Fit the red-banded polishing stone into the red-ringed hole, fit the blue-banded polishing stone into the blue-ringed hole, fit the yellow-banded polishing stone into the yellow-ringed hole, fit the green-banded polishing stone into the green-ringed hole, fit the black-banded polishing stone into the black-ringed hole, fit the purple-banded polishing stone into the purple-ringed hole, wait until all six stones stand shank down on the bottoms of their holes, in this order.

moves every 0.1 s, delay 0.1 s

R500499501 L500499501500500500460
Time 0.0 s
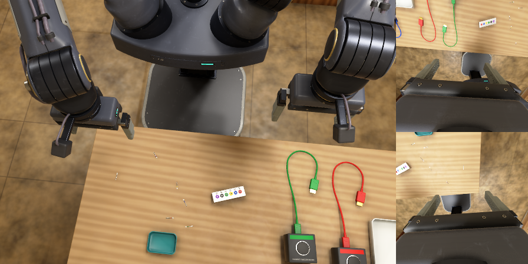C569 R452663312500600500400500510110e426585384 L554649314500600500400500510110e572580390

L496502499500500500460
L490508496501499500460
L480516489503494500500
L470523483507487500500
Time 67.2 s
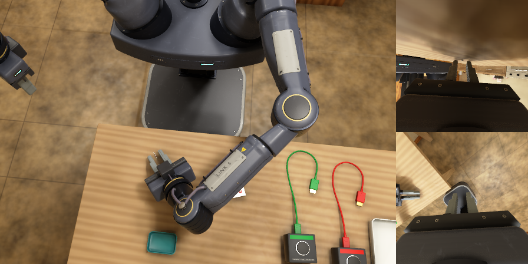C569 R409661338500600500419500559020e421579412 L473714315455553572415500447020e555668326

hold
hold
hold
L501500501500500500480
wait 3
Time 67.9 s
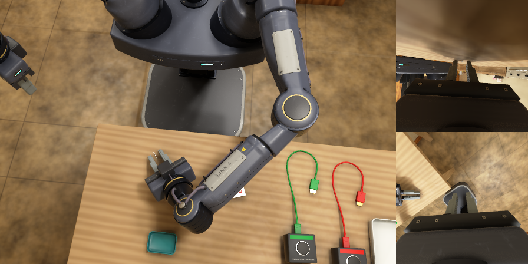C569 R409661338500600500419500559020e421579412 L473714315455552572415500447010e555668326

hold
hold
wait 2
L501491500498500499500
L504483499496501497500
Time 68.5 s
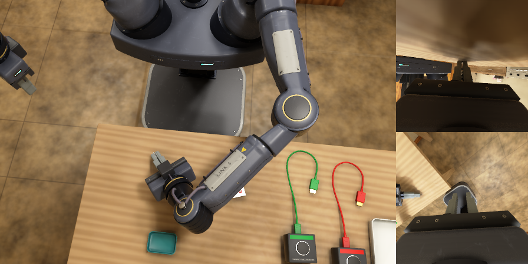C569 R409661338500600500419500559020e421579412 L473713315456553572415500447002e556668326

L510477495488502493500
L517478490480504488500
L524480485474504486500
L529482482471505485500
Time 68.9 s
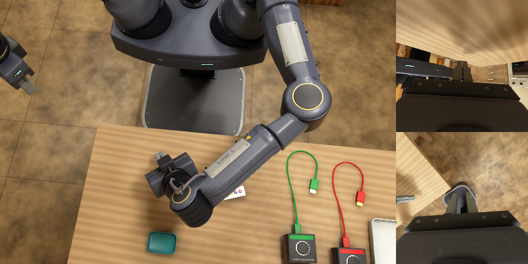C569 R409661338500600500419500559020e421579412 L479705311468575558413500451002e559652326

L533486479471504485500
L535488477472504485500
L536492477473504486500
L538494476472505486500
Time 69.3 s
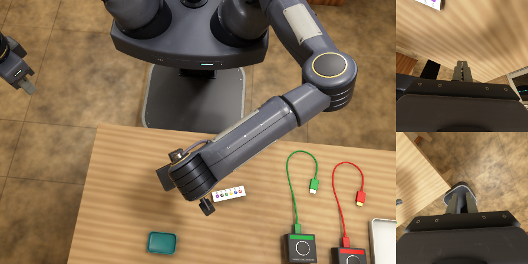C569 R409661338500600500419500559020e421579412 L493700302489596524410500456002e565634331

L536497478471505487500
L535500478470505487500
L530504482471504488500
L526506484472504489500
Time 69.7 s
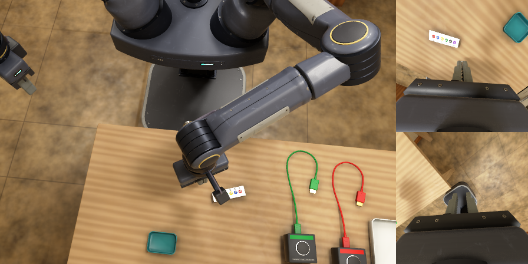C569 R409661338500600500419500559020e421579412 L507701293507598484407501462002e570621337

L520508489476503491500
L514510492481503493500
L508511496489502496500
L504510499495501498500
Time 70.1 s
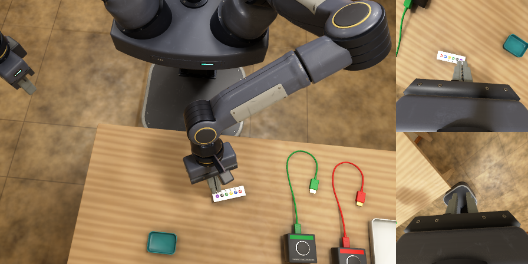C569 R409661338500600500419500559020e421579412 L514705289516589458406501466002e570617339

L501505500498500500500
L500501501
hold
hold
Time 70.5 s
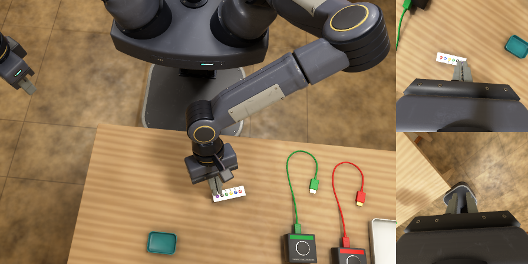C569 R409661338500600500419500559020e421579412 L514706289516588456406500466002e569618339

L500502501
L501504501
L501506501
L501506501
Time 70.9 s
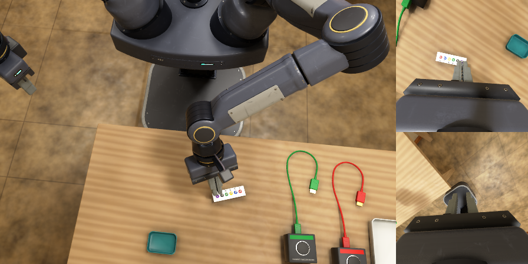C569 R409661338500600500419500559020e421579412 L514708289516588456406500466002e569619339

L500505501
L500503501
L500501501
L500501501
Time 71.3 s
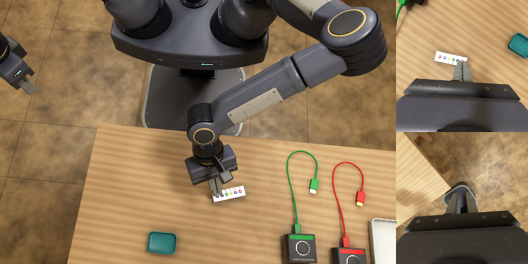C569 R409661338500600500419500559020e421579412 L514710289516588456406500466002e569619338

L500501501
L500501501
L501501501
hold
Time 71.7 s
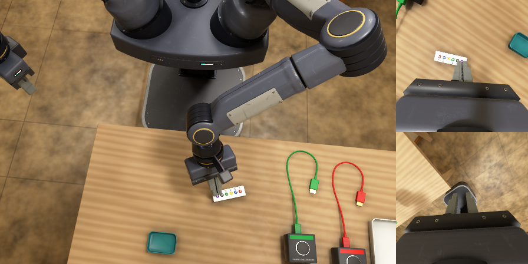C569 R409661338500600500419500559020e421579412 L514710289516588456406500466002e569620338

hold
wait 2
L500501501
L500502501500500500514
L500502501500500500507
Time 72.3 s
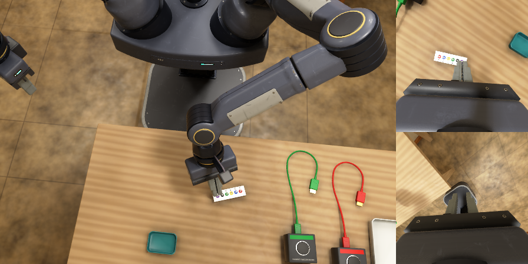C569 R409661338500600500419500559020e421579412 L514711289516588456406500466002e569620338

hold
hold
hold
hold
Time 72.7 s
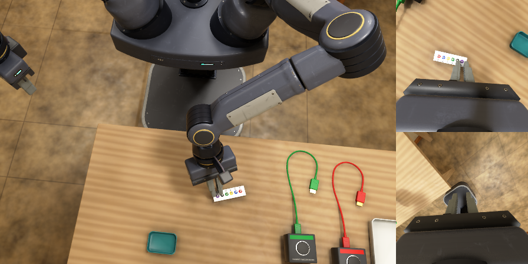C569 R409661338500600500419500559020e421579412 L514711289516588456406500466007e569620337

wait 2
L500490501
L500478502501500500500
L498462507505500502500
L496453513510500504526
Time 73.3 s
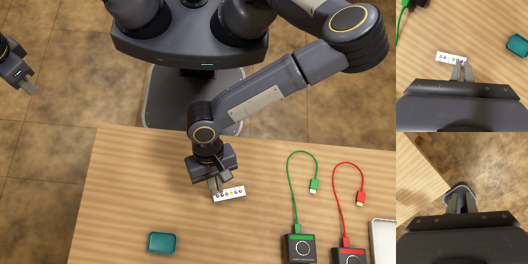C569 R409661338500600500419500559020e421579412 L513703290515590459406500466007e570616340

L495454517512500504500e511484514
L495464517511500504500
L496474513508500503500
L498483509504500501500
